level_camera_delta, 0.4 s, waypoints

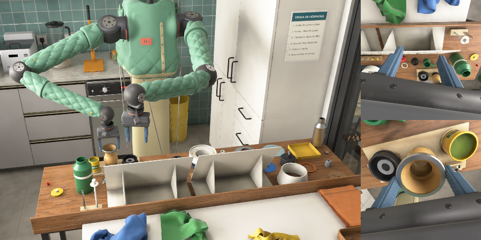R -379 1141 1766, 1 100 0, -98 1 -22, 85. L -177 848 1380, 0 100 0, -100 0 4, 64. Base. Camera 2081, 0 48 88, 100 -1 0

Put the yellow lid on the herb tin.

R500500500500499501510 L500500500500500500500 B500500500
